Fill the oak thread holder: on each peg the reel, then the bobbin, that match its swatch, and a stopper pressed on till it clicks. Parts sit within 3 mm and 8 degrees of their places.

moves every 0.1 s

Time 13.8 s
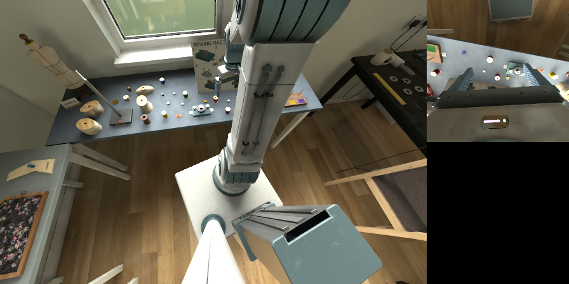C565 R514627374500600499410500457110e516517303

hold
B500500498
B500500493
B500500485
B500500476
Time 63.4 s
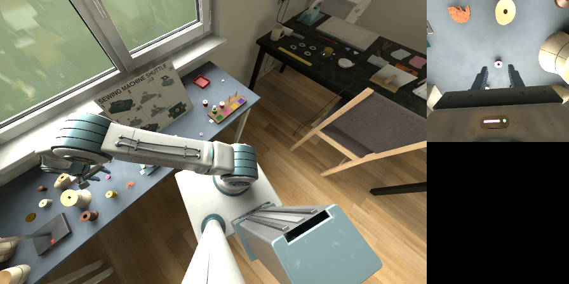C565 R359684287500600500427500432044e429572285

R499522500
R500516500
R500511500
hold
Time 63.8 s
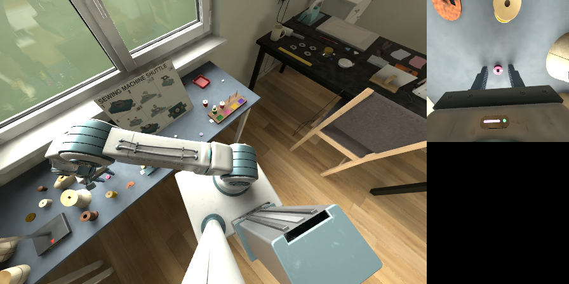C565 R359691287500600500427500432044e427577285

hold
R500500500500500500465
hold
hold
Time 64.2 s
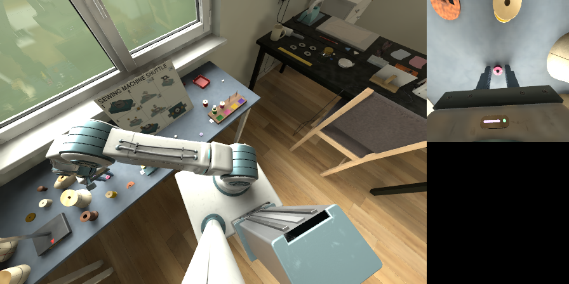C565 R359692287500600500427500432020e427577285

hold
R502498501
R509492506
R517485513
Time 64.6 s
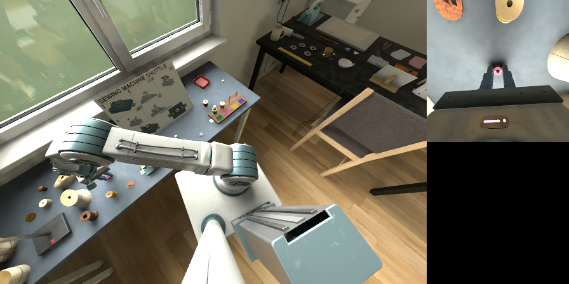C565 R361691288500600500427500432019e428575286

R528483521
R538486528
R542489531
R543490532
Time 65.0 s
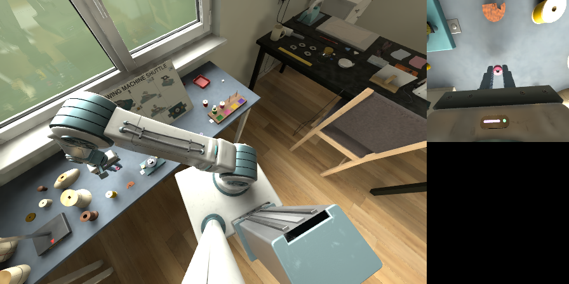C565 R373685297500600500427500432019e435562292

R543490531
R543490531
R542491531
R542491532
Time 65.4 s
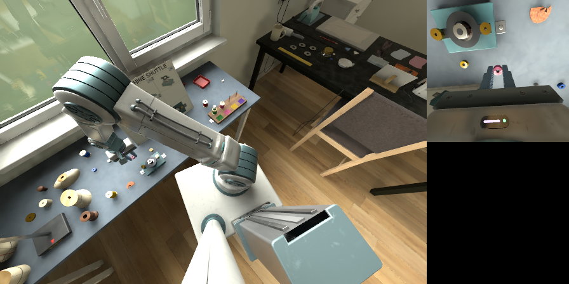C565 R391681311500600500427500432019e444551301

R543491532
R543491531
R542492531
R542492532
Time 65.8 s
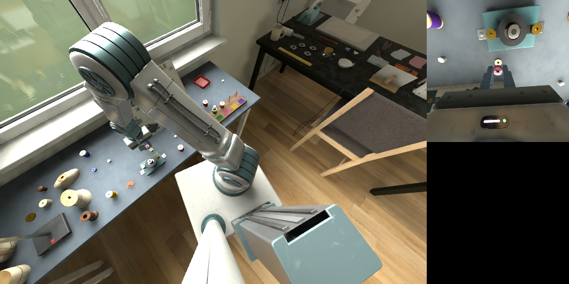C565 R412677326500600500427500432019e455543310

R543492532
R543492532
R543492532
R543493532
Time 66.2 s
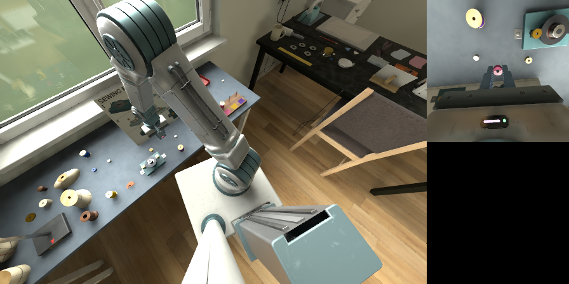C565 R430673340500600500427500432019e467537318

R543493531
R543493531
R543494532
R543494532
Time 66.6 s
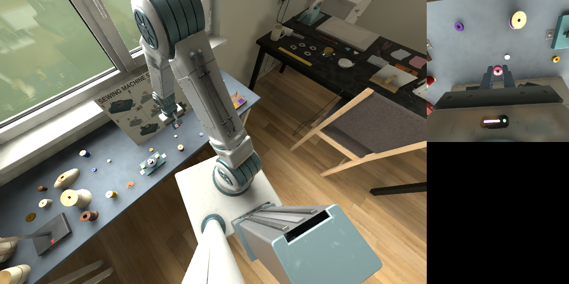C565 R448670354500600500427499432019e479534326

R544495532501500499500
R544495532
R543495532
R543496532
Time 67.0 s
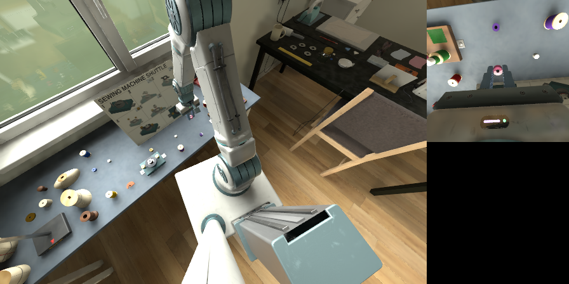C565 R467668368500600500427500432019e491533332

R544497531
R544497531
R544498532
R543499531
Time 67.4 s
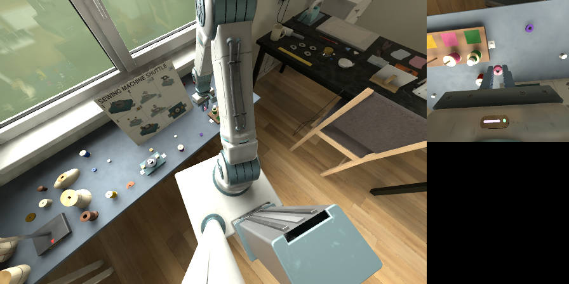C565 R486667382500600500427500432019e503534338

R543500531
R542501530
R536502526
R529503521
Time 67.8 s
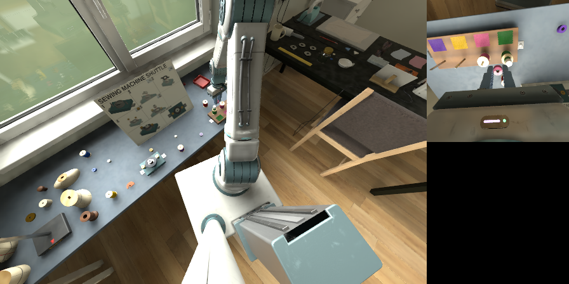C565 R501667393500600500427500432019e513538344

R520502515
R513502510
R506501505
hold
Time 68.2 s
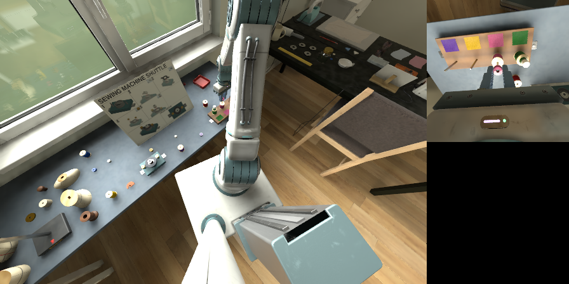C565 R509668399500600500427500432019e517540346

hold
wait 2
R500501500
R500503500
R500505500
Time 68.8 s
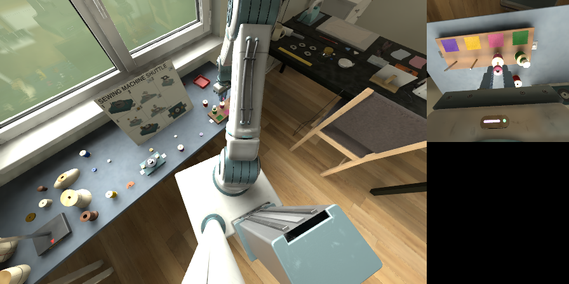C565 R509668399500600500427500432019e517540347

R500506499
R500506499
R500506500
R500506500
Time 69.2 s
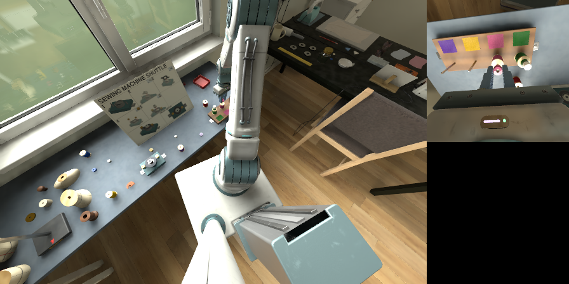C565 R509671399500600500427500432019e517541348

R501505500
R501505500
R500506500
R500506500
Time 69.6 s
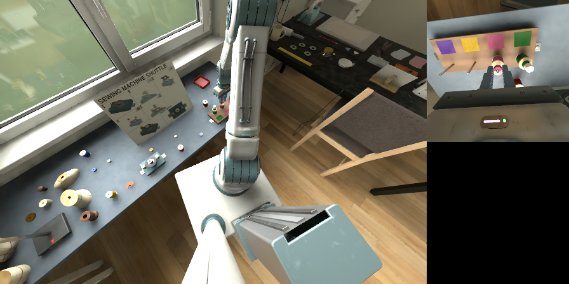C565 R509674399500600500427500432019e517543350

R500506500
R500505500
R500505500
R500504500
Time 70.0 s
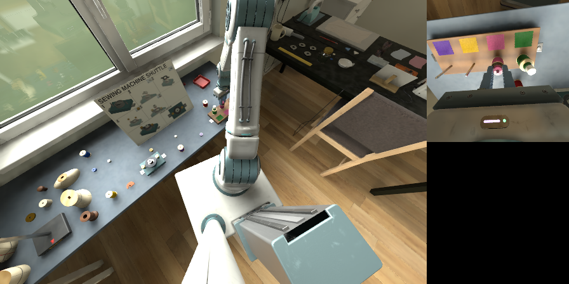C565 R509676399500600500427500432019e516544351

hold
hold
hold
R500500499500500500519
